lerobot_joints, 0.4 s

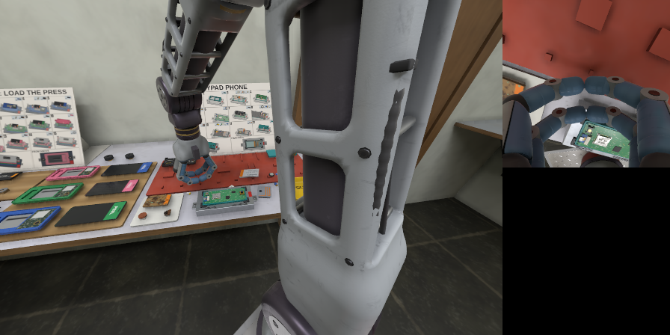R joints 2 5 120 -1 52 97, 740 -16 44, 6 -1 -100, -15 -99 0, 0, tips 18 -9 130, 18 6 130, -18 7 130, -18 -8 130. Torso joints 157. Base. Head -41 34. Camera 313 132 368, 63 -54 -56, -66 -76 0
{"j1.pos": 1.7, "j2.pos": 5.1, "j3.pos": 119.7, "j4.pos": -0.8, "j5.pos": 51.9, "j6.pos": 97.5, "grip.pos": 0, "thumb_x.pos": 18.4, "thumb_y.pos": -9.2, "thumb_z.pos": 130.3, "index_x.pos": 18.4, "index_y.pos": 6.3, "index_z.pos": 130.3, "middle_x.pos": -18.4, "middle_y.pos": 7.2, "middle_z.pos": 130.1, "ring_x.pos": -18.4, "ring_y.pos": -8.0, "ring_z.pos": 130.0, "t1.pos": 157.1, "forward.pos": 0.0, "left.pos": 0.0, "turn_left.pos": 0.0, "pan.pos": -40.9, "tilt.pos": 33.9}

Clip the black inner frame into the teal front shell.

{"j1.pos": 3.2, "j2.pos": 19.0, "j3.pos": 100.5, "j4.pos": 0.6, "j5.pos": 59.2, "j6.pos": 54.5, "grip.pos": 42, "thumb_x.pos": 18.4, "thumb_y.pos": -34.6, "thumb_z.pos": 133.0, "index_x.pos": 18.4, "index_y.pos": 34.5, "index_z.pos": 132.8, "middle_x.pos": -18.4, "middle_y.pos": 35.3, "middle_z.pos": 132.6, "ring_x.pos": -18.4, "ring_y.pos": -35.2, "ring_z.pos": 132.6, "t1.pos": 157.1, "forward.pos": 0.0, "left.pos": -0.1, "turn_left.pos": 0.0, "pan.pos": -40.9, "tilt.pos": 34.0}
